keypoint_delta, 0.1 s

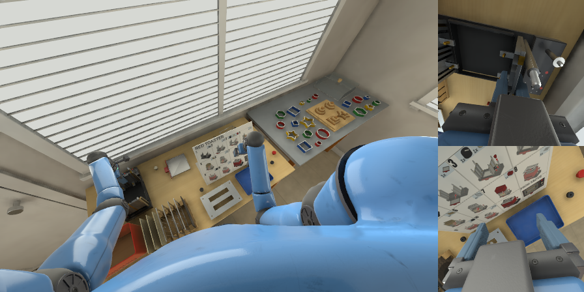R 144 713 435, -4 96 29, 99 -1 15, 94. L -555 819 315, 4 100 -7, -54 8 83, 16. Base. Camera 959, 0 83 56, 100 0 0

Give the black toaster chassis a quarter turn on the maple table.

R502500499500499499500499499 L500494502512498482495500508 B500500500
